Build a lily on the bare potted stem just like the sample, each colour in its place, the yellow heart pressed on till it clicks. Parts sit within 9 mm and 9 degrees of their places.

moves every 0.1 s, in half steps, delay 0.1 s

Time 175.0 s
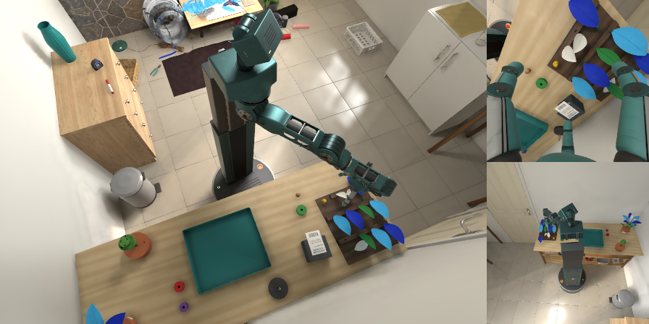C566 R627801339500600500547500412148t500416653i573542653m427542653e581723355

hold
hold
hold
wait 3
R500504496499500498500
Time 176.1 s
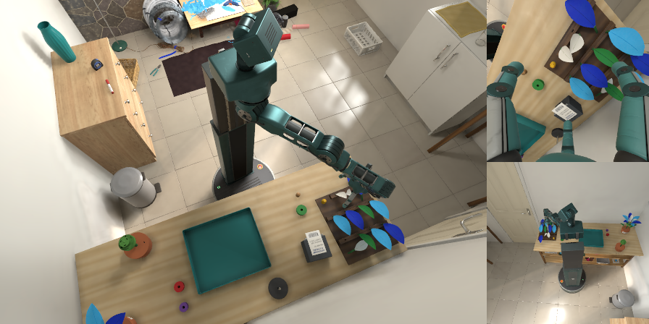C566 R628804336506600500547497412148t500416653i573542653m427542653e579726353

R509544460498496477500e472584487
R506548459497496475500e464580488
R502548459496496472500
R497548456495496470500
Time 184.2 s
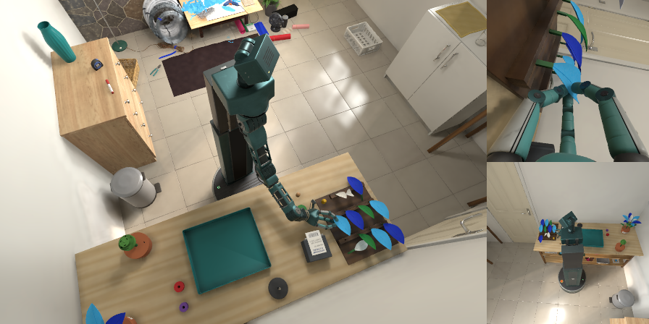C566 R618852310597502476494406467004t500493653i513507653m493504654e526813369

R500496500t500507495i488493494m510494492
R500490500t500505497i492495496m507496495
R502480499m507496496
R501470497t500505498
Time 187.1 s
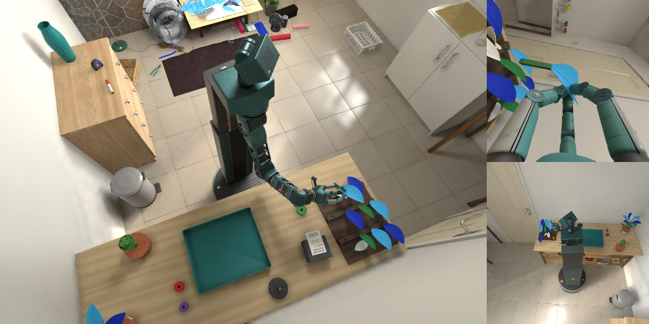C566 R616801335600500508503406467001t500493652i510506652m493504652e525814372

B498500489
B496500479
R497500499 B494500470
B493500462
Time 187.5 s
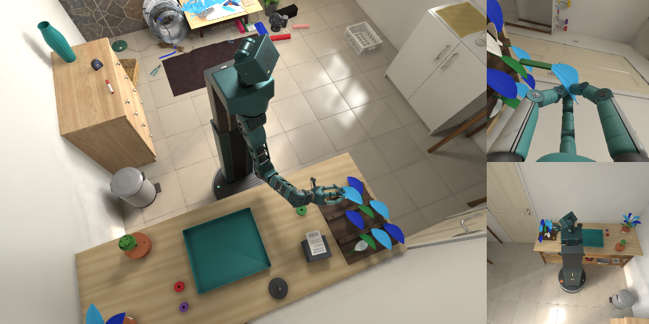C566 R613801331600500504501406467001t500493652i510506652m493504652e522814372

B491500454
B490501447
R499500498 B488501440
B487501434
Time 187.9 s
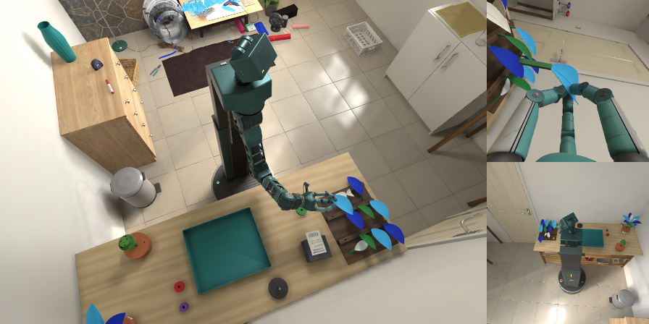C566 R599801320600500491497406467001t500493652i510506652m493504652e514814373

B486501429
B485501422
B484501419
B483502415
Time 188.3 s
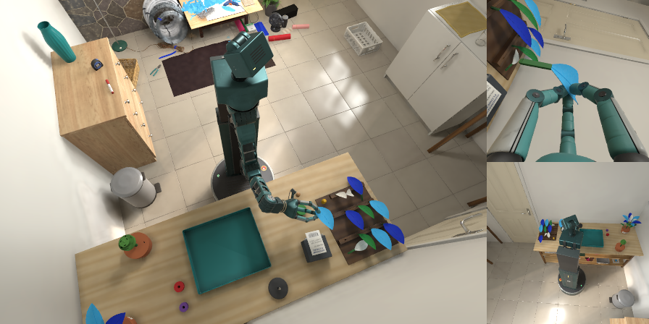C566 R575801307596500471490406468001t500493652i510506652m493504652e502814376

B483502412
B483502411
B483502412
R500500500 B482502412
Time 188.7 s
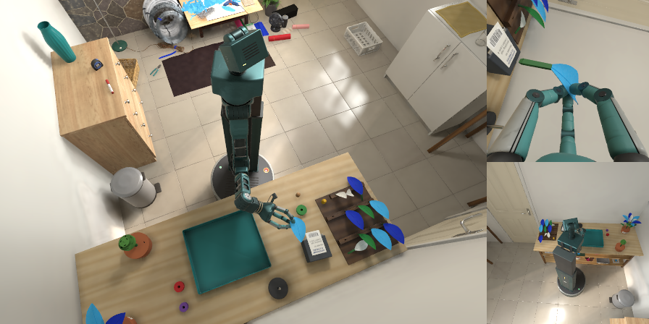C566 R543801298586500448483406472001t500493652i510506652m493504652e490814382

B482502413
B483502415
B484502418
B485502422
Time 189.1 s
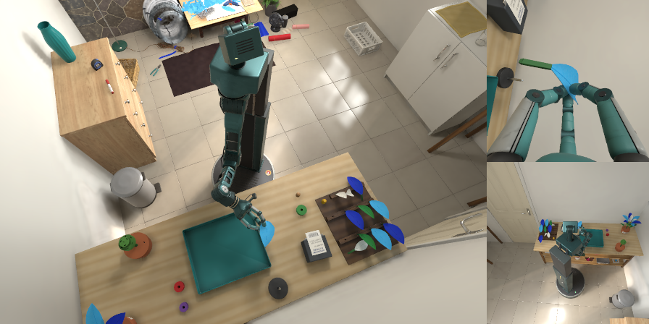C566 R510801297570500429477406477001t500493652i510506652m493504652e480814392

B485502427
B486501433
B487501439
B489501445
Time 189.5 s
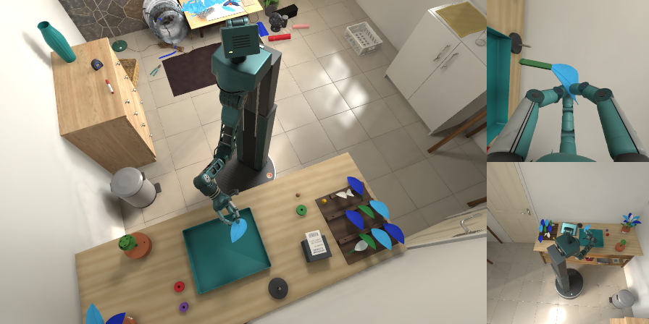C566 R483801303554500416472406482001t500493652i510506652m493504652e473814402

R502500498 B490501452
B492501461
B494501468
B495501476
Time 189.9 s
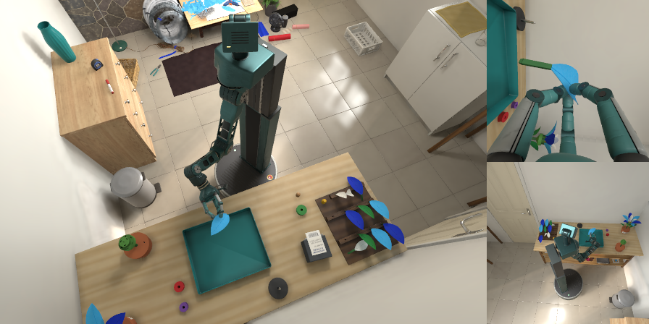C566 R466801309542500409470406486001t500493652i510506652m493504652e470814408

B496501484
R502500500 B498501492
B503501494
B513501487
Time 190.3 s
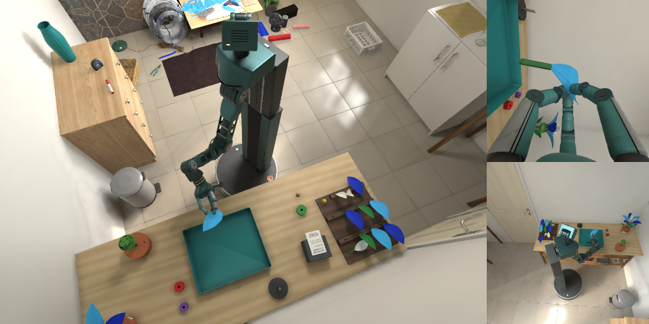C566 R461801312538500407470406488001t500493652i510506652m493504652e469814410

B525500472
R492504494 B537499455
B547498443
B555497436
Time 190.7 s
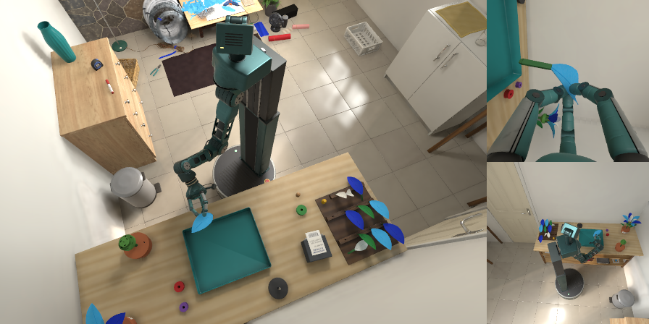C566 R441801308529500404469405491001t500493652i510506652m493504652e454814404

R494500501 B561497429
B564496425
B565495423
B564495425
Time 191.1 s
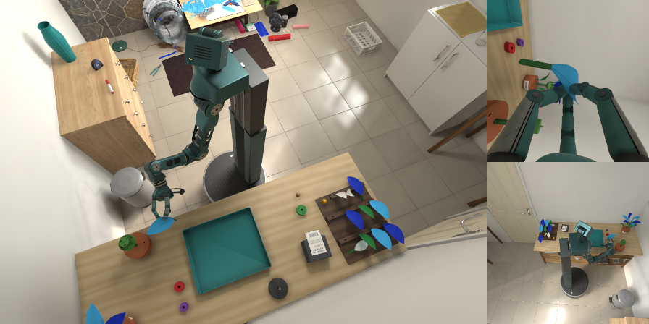C566 R392801307509500400467406497001t500493652i510506652m493504652e425814398

B560496431
B553496440
B544497449
B533498463
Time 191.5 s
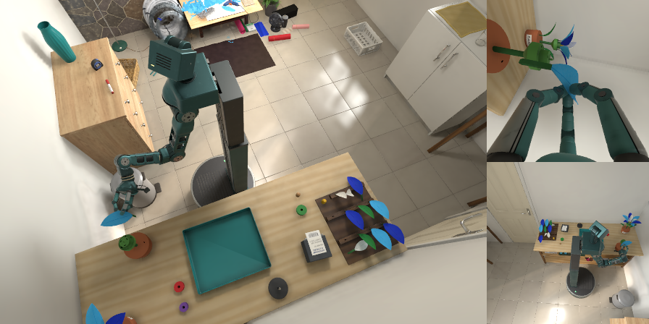C566 R346801316489500401467406504001t500493652i510506652m493504652e399814398

R507496500 B522499477
R509498499 B510499490
R508498497
hold
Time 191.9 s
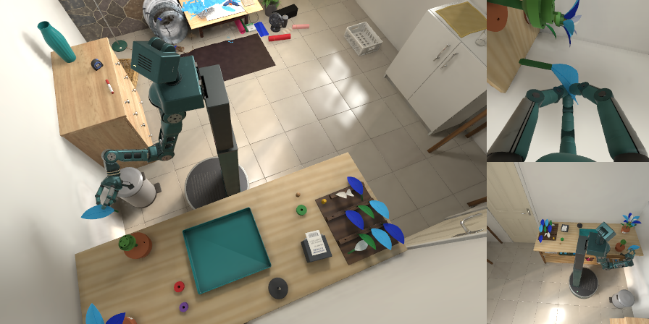C566 R333802320483500401467406506001t500493652i510506652m493504652e393814399

hold
hold
hold
hold
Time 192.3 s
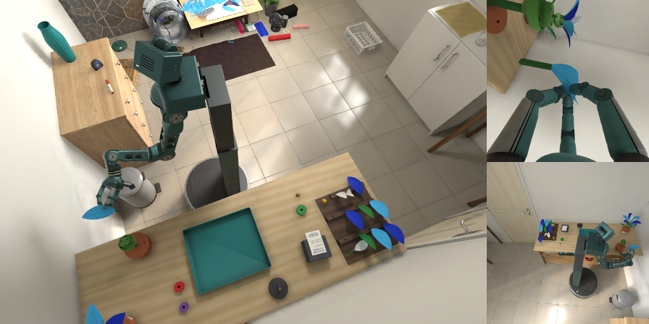C566 R334801320483500402468406506001t500493652i510506652m493504652e393814399

hold
hold
R496498473500494503500 B500500500
R489496442497486507500
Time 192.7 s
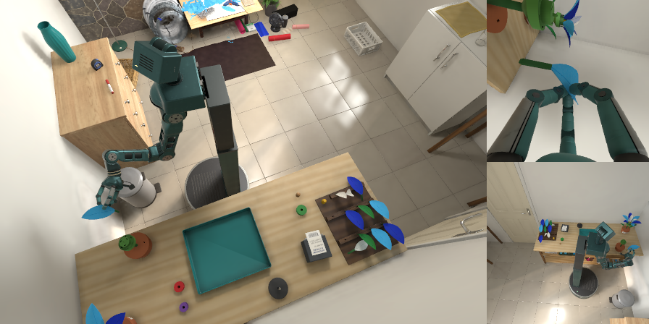C566 R334801319483500401468406506001t500493652i510506652m493504652e392814398

R489492415497480510500
R494490401497478510500t500506497
R505488389497474510500i492495495m509495495
R516488386497472510500t500507496i490494494m510494494
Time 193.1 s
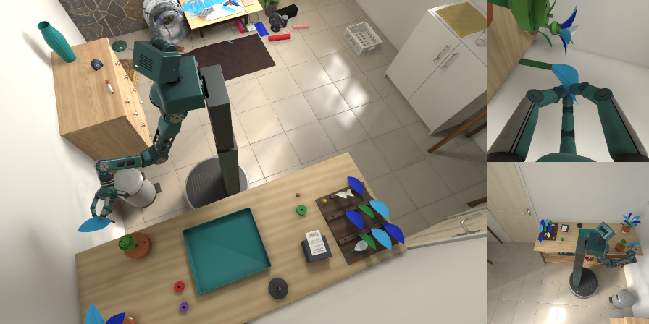C566 R332799301498497400473404504001t500493652i510506652m493504652e382806387

R525492397499472506500t500508496
R530498411503472500500
R533502433504472495500
R532504451504476492500
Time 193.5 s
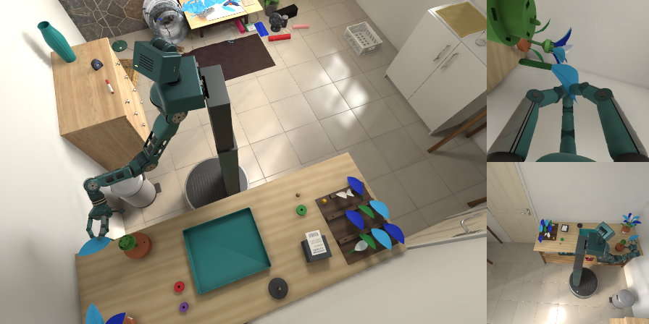C566 R339798279520496402476403499001t500493652i510506652m493504652e374795373

R525512470504484495500t500506497i492495496m509495495
R517518486502490496500t500505498i493496497m507496496
R507514495
R502504499i493496496
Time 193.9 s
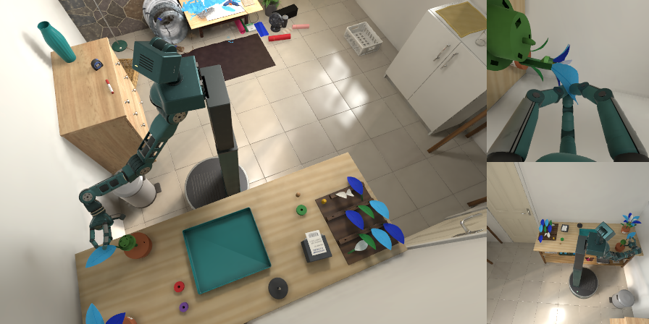C566 R344801274531497405472404494001t500493652i510506652m493504652e372791369

Rt500505497
hold
hold
R498502501502494499500
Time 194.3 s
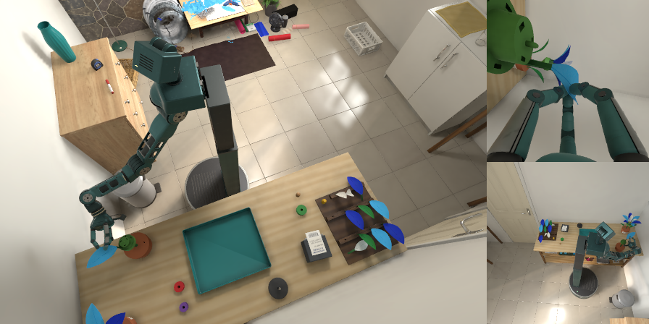C566 R344801274531497405472404494001t500493652i510506652m493504652e372791369

R498504501500488497500
R498504501
R498508501
R500508500
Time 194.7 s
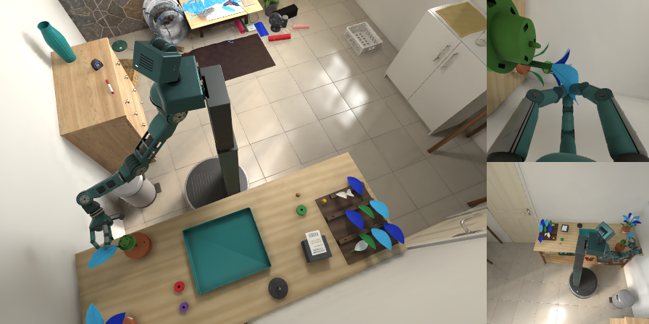C566 R344802274536497407471405492001t500493652i510506652m493504652e370787368

R502508499
R502508499
R500508500
R498506501
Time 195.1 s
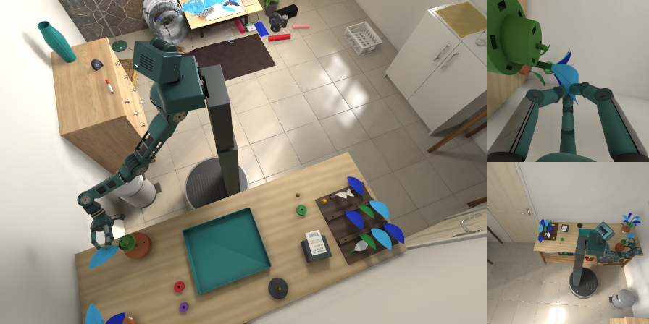C566 R344804274536497407471405492001t500493652i510506652m493504652e370787368

hold
hold
hold
R500504500
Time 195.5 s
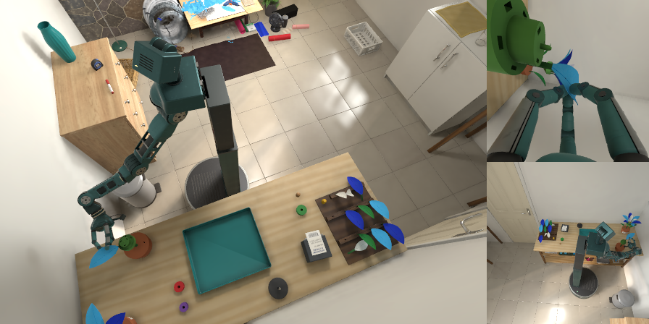C566 R344805274536497407471405492001t500493652i510506652m493504652e370787368

R502508499
R503512500
R501514502501502502500
R501512502
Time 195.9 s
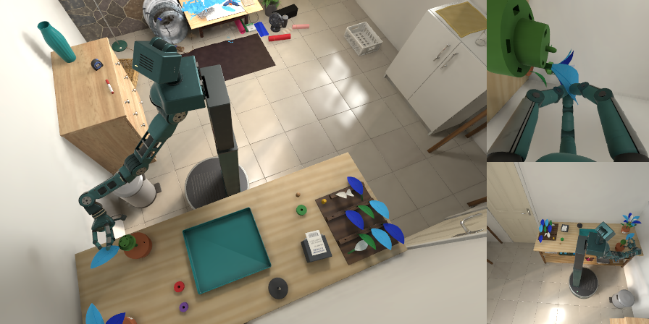C566 R344807274535497406471404492001t500493652i510506652m493504652e370788368

R500508500
R500506500498500501500
hold
hold
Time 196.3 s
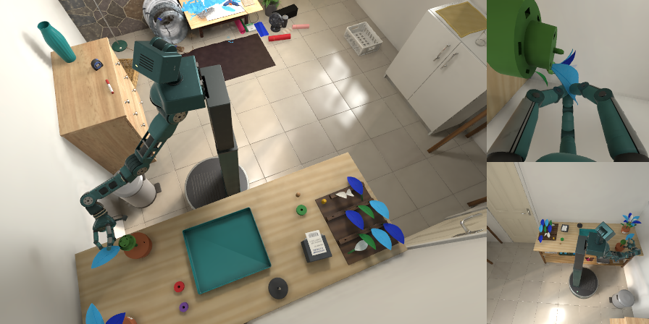C566 R344808274535497406472404493001t500493652i510506652m493504652e370788368

hold
Rt500503498i495497497m505497497
Rt500496500i500500499m498501499
Rt500488500i507504500m490506500
Rt500485501i509505501m488507501
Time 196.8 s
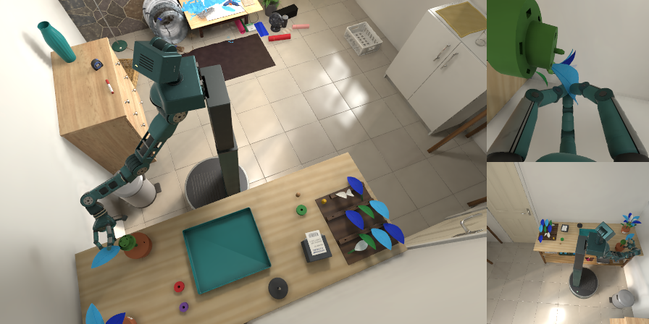C566 R344808274535497406472404493006t500489652i512507652m491505651e370788368

Ri509505501m487507501
Ri505503501m493504501
Rm498501500
hold
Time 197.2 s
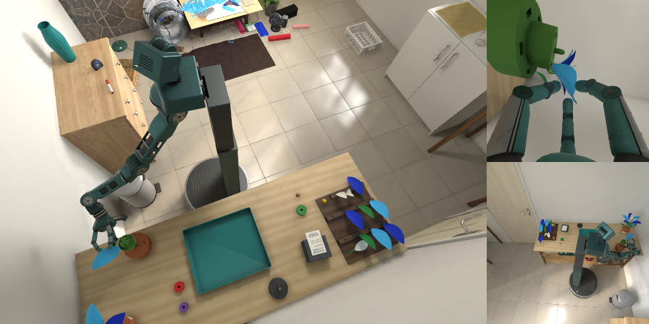C566 R344808274535497406472404493029t500478653i520511653m480511652e370788368

R495500513
R486502536
R473496553504502502500
R460484557507508507500
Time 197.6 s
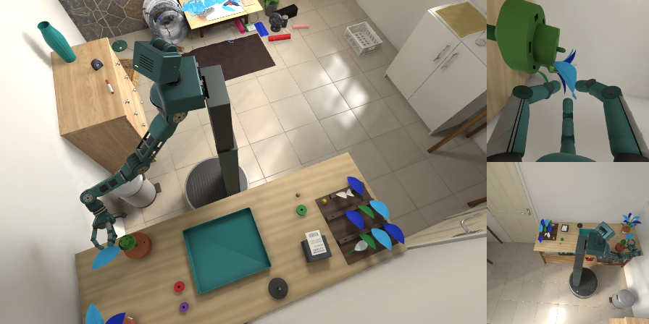C566 R341808280534498406473404492029t500477653i520511653m481511652e370791372

R443468555515518514500
R428450548524530520500
R422444542528542522500
R427450539529550521500
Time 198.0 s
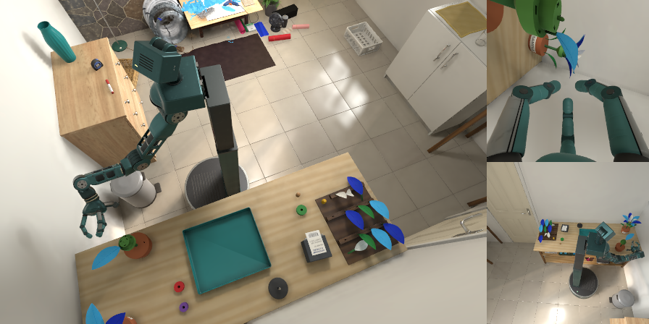C566 R326800291513517402483403481029t500477653i520511653m481511652e369793377

R440460532528556519500
R456468524525562519500
R469474519520564518500
R481478515513562515500
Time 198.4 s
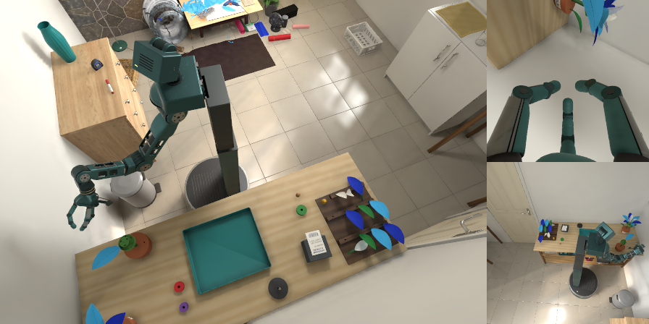C566 R314793298467533412485406470029t500477653i520511653m481511652e374796375

R484476519508564514500
R481474525503566515500
R476474532499568516500
R471476535496568515500
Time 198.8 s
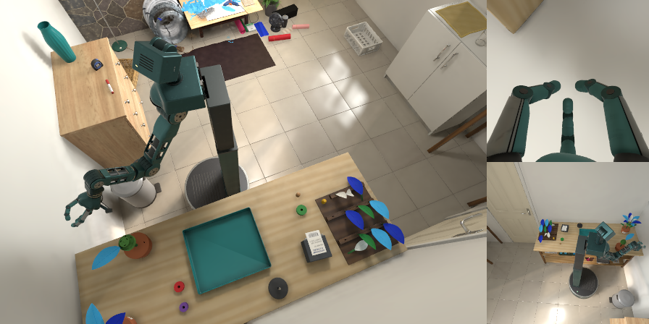C566 R309787304427530439482405475029t500477653i520511653m481511652e382798369

R466478536494564516500
R461482535493562517500
R460484530494556519500
R464486525495548521500
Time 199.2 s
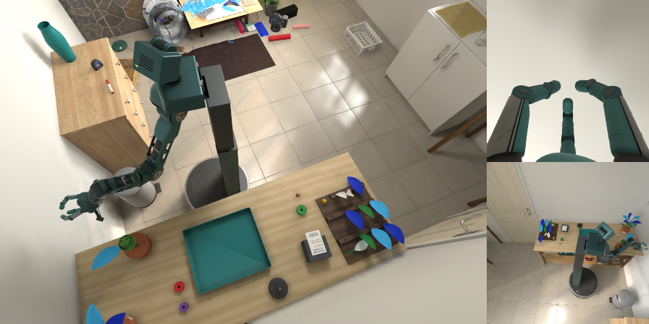C566 R300783312404517477486402488029t500477653i520511653m481511652e385796364

R472486519496540522500
R480484514496534522500
R488482511497526519500
R493484507497520517500
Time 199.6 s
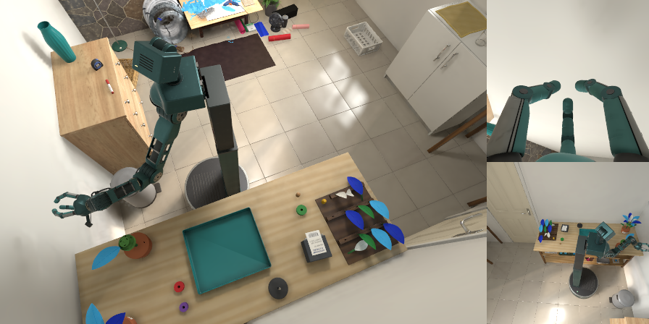C566 R295779316400501502499400493029t500477653i520511653m481511652e386794360

R497488502498512511500
R498494501499506506500
hold
R500502500
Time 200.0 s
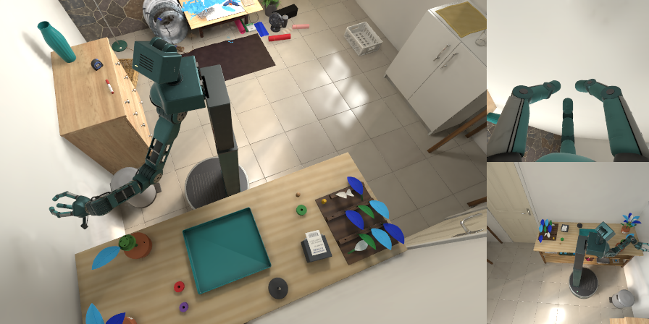C566 R295777317400495509504400494029t500477653i520511653m481511652e386793359

hold
B499500500
B495500501
B490500502
B484500503
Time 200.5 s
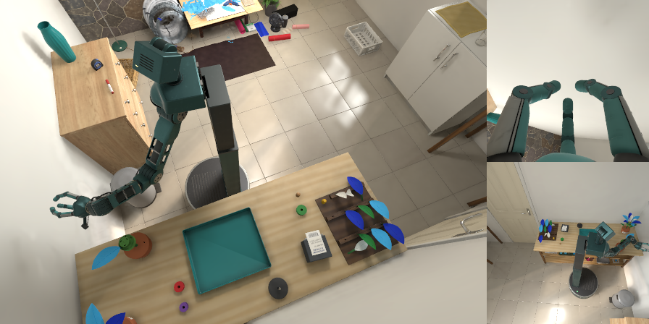C566 R296778316400496508504400494029t500477653i520511653m481511652e388793359

B479500503
B474500504
B469500505
B464500506
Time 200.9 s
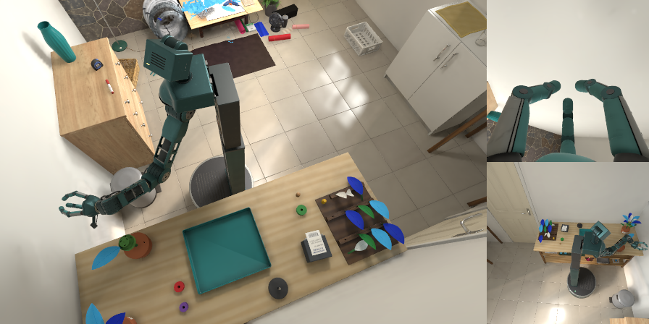C566 R308778317400496507504400494029t500477653i520511653m481511652e400793361

B459500506
B454500507
B450500508
B446500509
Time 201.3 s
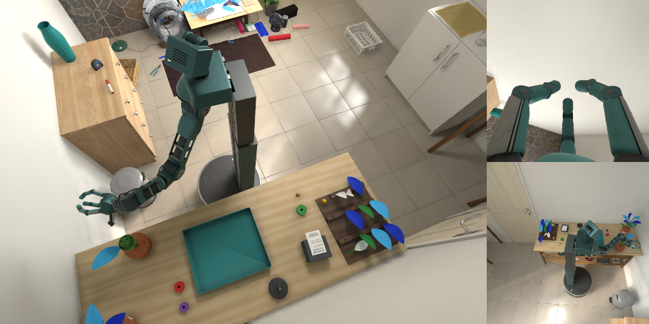C566 R329778319400496505504400494029t500477653i520511653m481511652e419793365

B443499510
B440499511
B436499510
B433499509
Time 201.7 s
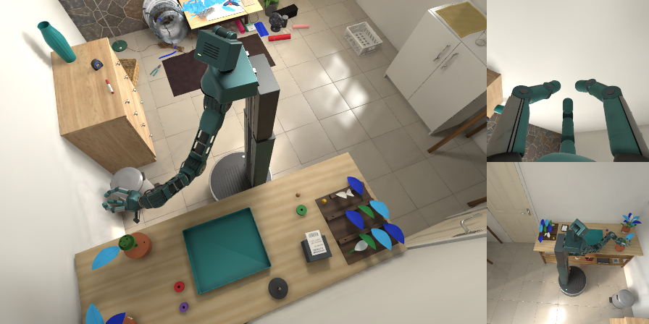C566 R357778322400496502504400494029t500477653i520511653m481511652e446793370

B431499510
B430499511
B428499511
B426499511
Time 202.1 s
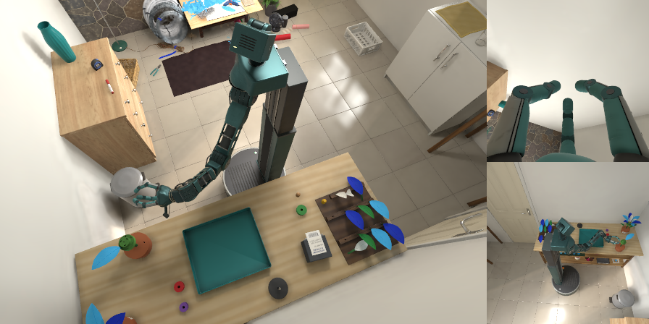C566 R390777327400496498504400494029t500477653i520511653m481511652e477793378

B425499511
B425499512
B425499512
B425499512
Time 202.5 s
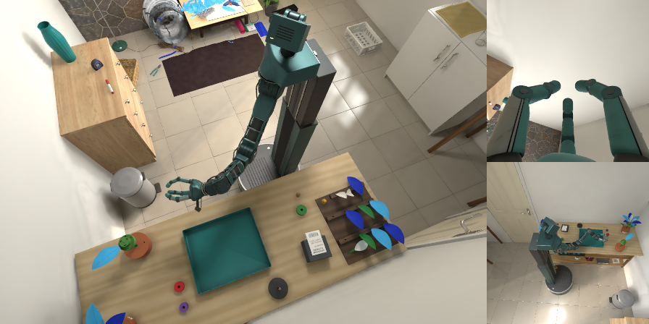C566 R425777333400496495505400494029t500477653i520511653m481511652e510793387

B426499511
B427499511
B428499511
B430499511
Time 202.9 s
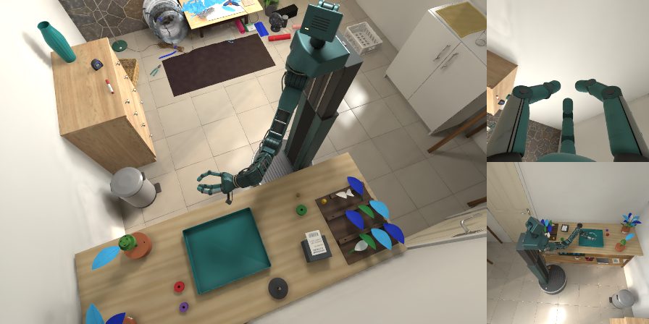C566 R458777340400496491505400494029t500477653i520511653m481511652e541793397

B432499510
B435500510
B438500510
B441499510
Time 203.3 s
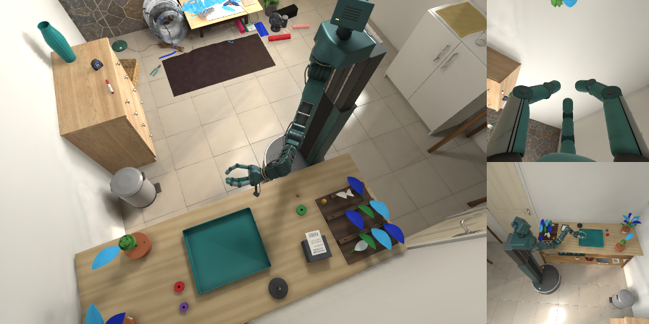C566 R488777348401496488505400495029t500477653i520511653m481511652e569793407

B444499510
B448500508
B453500506
B457500507
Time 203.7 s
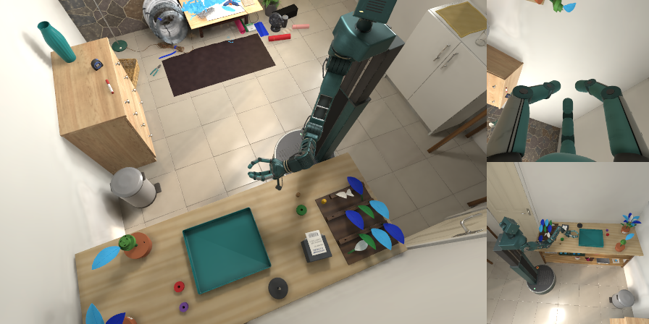C566 R512777355401495486505400495029t500477653i520511653m481511652e591793416

B462500507
B466500506
B471500506
B476500505
